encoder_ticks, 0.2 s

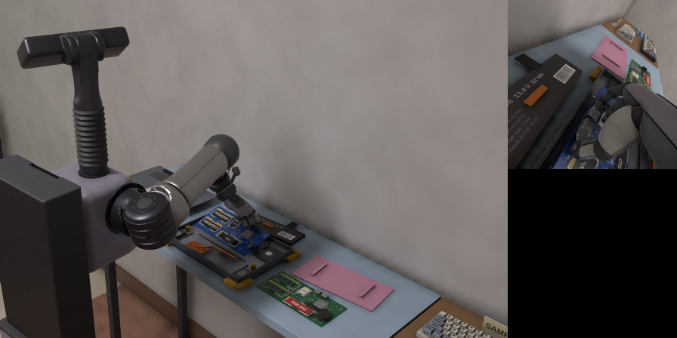R joints 107 -5 39 71 100 80 -12, 558 -37 40, 30 -2 -96, -9 -100 -1, 21, tips 15 16 91, 14 62 91, 5 38 53, -9 36 47. Torso joints 741. Base. Camera -699 -1060 991, 70 57 -43, 64 -77 3
3264,1989,2496,2859,3187,2956,1914,21,15,16,91,14,62,91,5,38,53,-9,36,47,741,0,0,2048

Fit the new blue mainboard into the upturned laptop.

3261,1991,2499,2850,3191,2957,1901,6,15,29,86,16,49,87,5,38,53,-9,36,47,741,0,0,2048
